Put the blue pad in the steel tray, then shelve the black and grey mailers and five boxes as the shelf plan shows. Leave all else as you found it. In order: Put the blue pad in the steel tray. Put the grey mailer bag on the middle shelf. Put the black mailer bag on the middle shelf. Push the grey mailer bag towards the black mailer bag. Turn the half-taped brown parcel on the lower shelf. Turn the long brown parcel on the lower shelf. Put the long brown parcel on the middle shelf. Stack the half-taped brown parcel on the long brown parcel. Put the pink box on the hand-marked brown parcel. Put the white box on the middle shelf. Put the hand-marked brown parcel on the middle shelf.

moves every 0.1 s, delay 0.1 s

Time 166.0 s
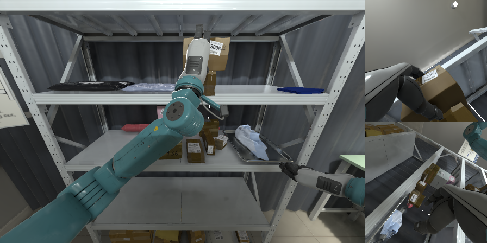C522 R600578337525526593404500526032t515514625i515579625m507543574e593614244 L515487351522482596500598519082t514504624i521405625m503409626e447565301 E500522

Lt500502500i500499501m500498500
Lt501507499i500497501m500487500
Lt501507498i500497500m501486499
Lt501507498i500496499m501491499
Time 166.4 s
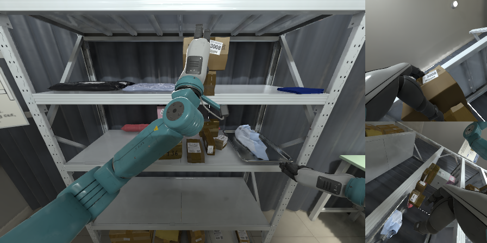C522 R600578337525526593404500526032t515514625i515579625m507543574e593614244 L515487351522482596500598518091t514508624i521399625m503404626e447565301 E500522

Lm501498499
L501501497499498500500t500499500m500501500e500496501
L501500492496495500500t500496501m500501500e501488502
L502498484493492499500e505480503
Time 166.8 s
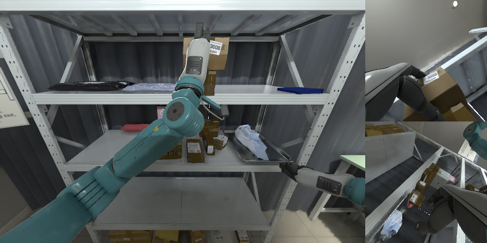C522 R600578337525526593404500526032t515514625i515579625m507543574e593614244 L515487351521482596500598518096t515514622i521396625m504395625e447565302 E500522

L502497477489488499500e511471503
L502501476489487499500i500499499e514470502
L503506481491489500500i500499500e510475501
L503515489495491500500e505484500
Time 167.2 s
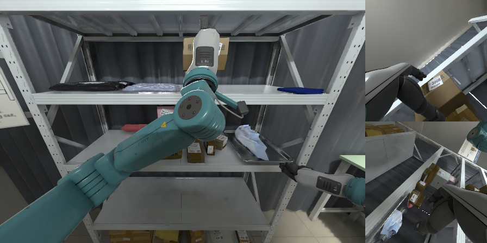C522 R600578337525526593404500526032t515514625i515579625m507543574e593614244 L515488343507495600500600505096t515510623i521397625m504396625e450555303 E500522

L503524495499494500500e496491501
L502526504502496500500e492493501
L501519514e492491501
L500509521e492490501
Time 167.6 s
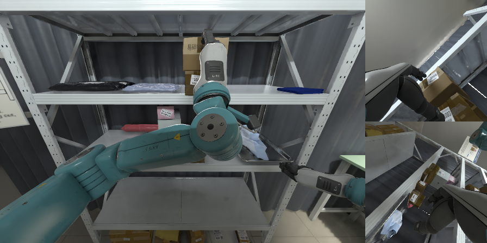C522 R600578337525526593404500526032t515514625i515579625m507543574e593614244 L516496341497497600499600503096t515510623i521396625m504396625e450550303 E500522

L500503525e495495501
L500501527e499499500
L500500529e501500500
L500500528m500502501e502499500
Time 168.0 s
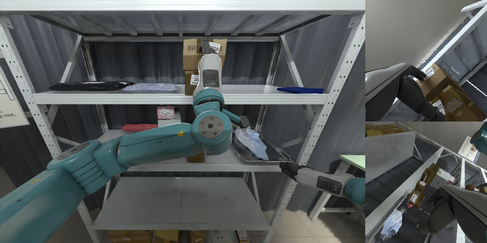C522 R600578337525526593404500526032t515514625i515579625m507543574e593614245 L516498350496497600499600503096t515510623i521396625m504395625e447547303 E500522

L500500527e502499500
L500500527e504498500
L500502530e504495500
L500502529t501498501e501489499
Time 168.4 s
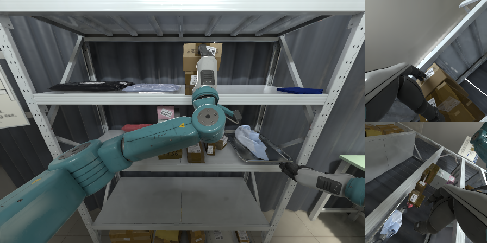C522 R600578337525526593404500526032t515514625i515579625m507543574e593614245 L517498361497497600499600503096t515512623i521396625m504397626e448547304 E500522

L500501526t501498501e502485499
L499501521e501486499
L499502518t501497501m500499500e501489499
L499502514
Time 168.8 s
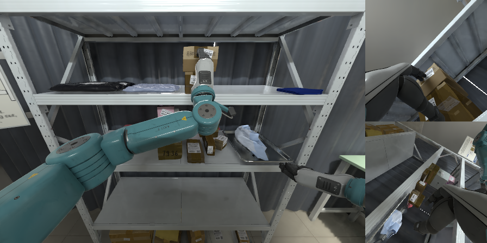C522 R600578337525526593404500526032t515514625i515579625m507543574e593615245 L517498370497498600499600502096t515511623i521396625m504397626e449542303 E500522

hold
hold
hold
Lt501498500
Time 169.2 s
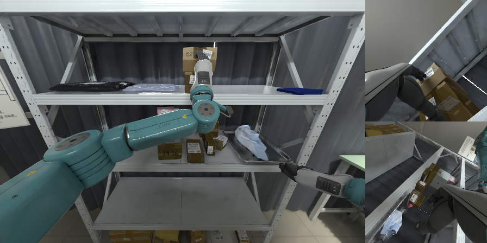C522 R600578337525526593404500526032t515514625i515579625m507543574e593615244 L516499373497498600499600502096t515510624i521396625m504396626e449541303 E500522

Lt501499500
Lm500501499
L500500499t501499500i500501500
L501500491
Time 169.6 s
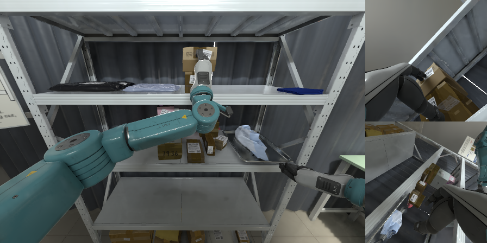C522 R600578337525526593404500526032t515514625i515579625m507543574e593615244 L516499373497497600499600503096t516509624i521396625m504396625e449541303 E500522

L501501481t500499500
L498506475500498504500t499501500
L494513473498496511500e482500502
L487528476494492522500e471496501
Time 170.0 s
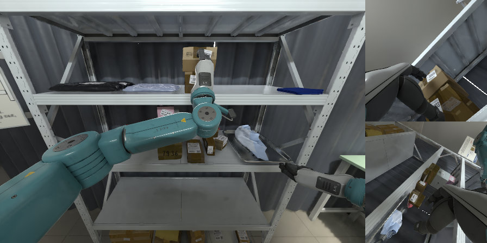C522 R600578337525526593403500526032t515514625i515579625m507543574e593615244 L516500366496497600497600503096t516508624i521397625m504397625e447542303 E500522

L480541480491488532500e466496500
L474550485490490540500e456495497
L471555491488495545500e445490492
L467555498487500547500e442485486
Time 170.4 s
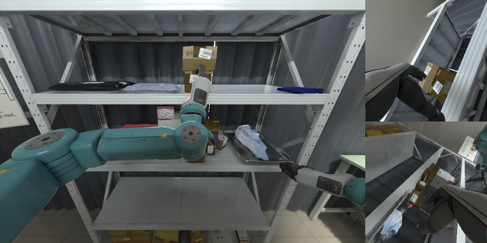C522 R600578337525526593403500526032t515514625i515579625m507543574e593614245 L508515357483503598457590490096t515509624i521397625m504397625e432540303 E500522

L465554504487502547500m500500501e445482482
L465548514493506543500e448487478
L465538524498510537500e455491477
L468524533500508531500e470487481
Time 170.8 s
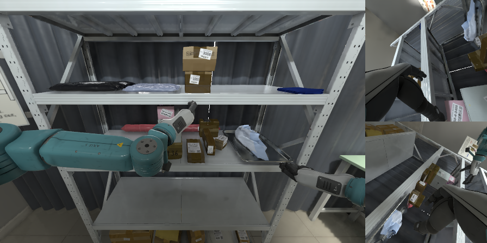C522 R600578337525526593403500526032t515514625i515579625m507543574e593614244 L494537359483505598411542482096t515509624i521397625m504396625e409534296 E500522

L474508538500504526500
L484498532500501518500
L492496522499500511500
L497498510499500506500
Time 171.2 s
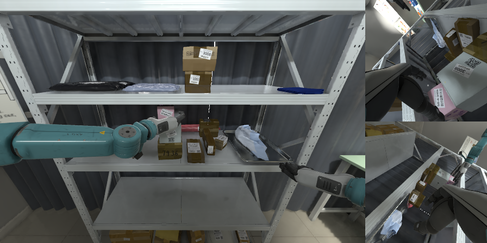C522 R600578337525526593404500526032t515514625i515579625m507543574e593614244 L484543373489499599401506489096t515509624i521397625m504397626e402528290 E500522

L499499503
hold
hold
hold
hold
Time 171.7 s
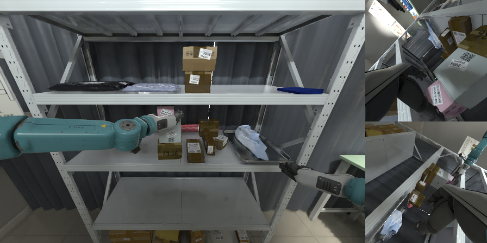C522 R600578337525526593404500526032t515514625i515579625m507543574e593614244 L483542376489499599401500489096t515509624i521397625m504397626e402526290 E500522

Rt500498500i500503500m500500501
Rt500487500i500517498m499505512
Rt500468496i502532493m497527535
Rt501457486i505539487m497565538
Rt499465485i506533485m499579522
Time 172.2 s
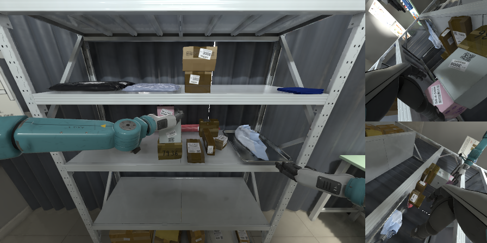C522 R600578337525526593404500526069t515494624i516601622m505555598e593614244 L483542376489499599401500489096t515509624i521397625m504397626e403526290 E500522

Rt498478485i504522487m500559502
Rt500491492
Rt501496495m500511495
hold
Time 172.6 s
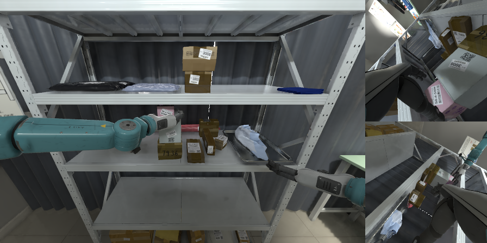C522 R600578337525526593404500526096t514465608i521629607m504625611e593614244 L483542376489499599401500489096t515509624i521397625m504397626e403526290 E500522

L499500505
L498500513
L498500520499501500500
L498500524
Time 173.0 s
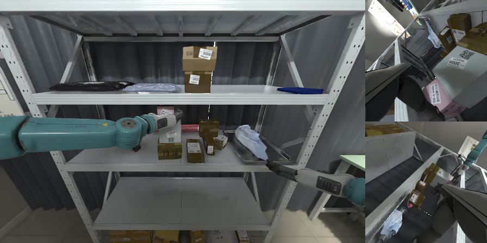C522 R600578337525526593404500526096t515464606i521630607m504630609e593614244 L482542379489499599401500489096t515509624i521397625m504397626e403526291 E500522

L497500526500501500500
L497500525500501500500
L497500522
L498499516
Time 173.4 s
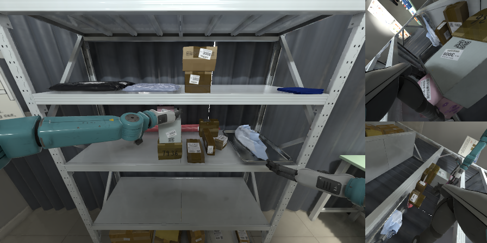C522 R600578337525526593404500526096t515464606i521630607m504630609e593614244 L481542389491500600400500491096t515509624i521397625m504397626e407529293 E500522

L499500510
hold
hold
hold
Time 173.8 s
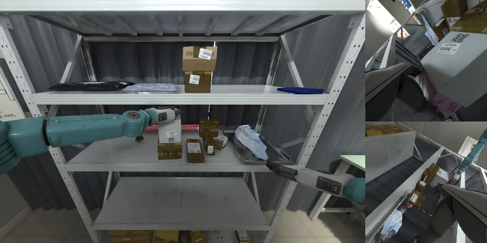C522 R600578337525526593404500526096t515464606i521630607m504630609e593614244 L481542393491500600400500491096t515509624i521397625m504397626e409530295 E500522

Lt500495501i500505501m500502500
Lt500489501i500510501m500508500
Lt500486501i500513501m500511500
Lt500501500i500498500m500511500
Lm500511500
Lt500490501i500506501m500501500
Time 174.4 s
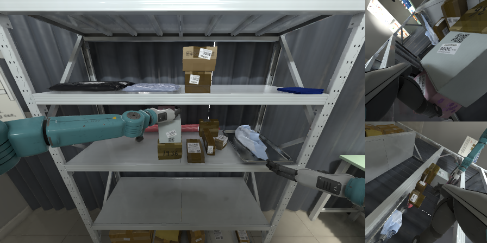C522 R600578337525526593404500526096t515464606i521630607m504630609e593614244 L481542393491500600400500491078t515499625i521406626m504407626e409530295 E500522

Lt501471500i499521501m500501500
Lt502460497i499527499m500504499
Lt501469497i499520499m500509499
Lt501470496i499521499m500512499
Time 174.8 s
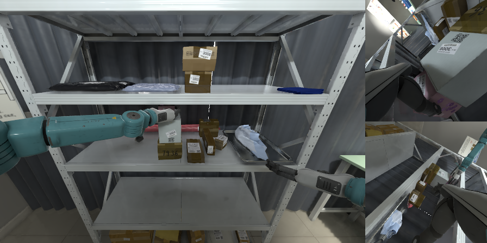C522 R600578337525526593404500526096t515464606i521630607m504630609e593614244 L481542393491500600400500491071t515495625i521409626m504408626e409530295 E500522

hold
Li500521499
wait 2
Rt500502503i500497503m500497503 L501497495502500500500
Rt500508507i500491507m500492507 L501494488503500500500e494496496
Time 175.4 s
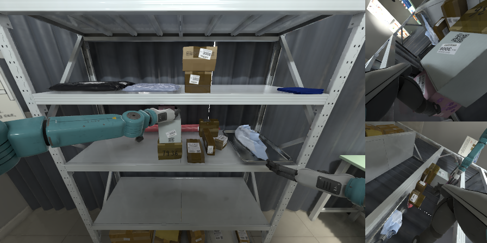C522 R600578337525526593404500526096t515464606i521630607m504630609e593614244 L481542393491500600400500491069t515494625i521410626m504410625e409531295 E500522

Rt500509508i500496503m500498501 L502495476503500500500e490490492
Rt500510506i500493504m500496501 L503496463e485490489
Rt500500501i500497502m500496503 L504499453e483490487
Rt500499500i500497503m500496504 L504499449
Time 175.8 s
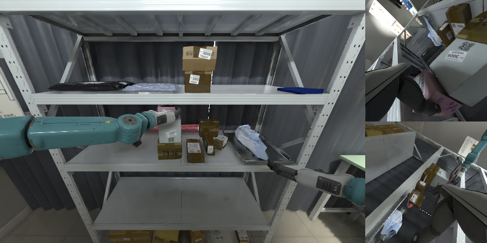C522 R600578337525526593403500526096t515474614i521622612m504625612e593614244 L482540381491497600400501491069t516494625i521410626m504410625e404528292 E500522

Rt500498499 L505500447
R499499500t500501500i500498502m500497502 L505500447
R494492501498500501500t500503501i500498502 L503501451500501500500e488494489
R486483501497500502500t500509505i500493504m500495502 L499502458501503498500e486499489
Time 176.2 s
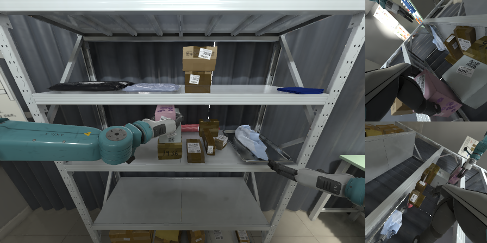C522 R599578337525526593403500526096t515473614i521620615m504620616e593614244 L484540359491497600400501491069t516494625i521410626m504410625e398524286 E500522

R475471502495501504500t500501501i500499501m500500501 L488506469501509494500
R465462504493501505500t500507503i500495502m500498501 L477510478501515491500
R456456505492502507500t500497499i500503499m500502500e509472548 L470512486501517491500
R451455504492503508500t500497499e501467555 L470511491500516493500
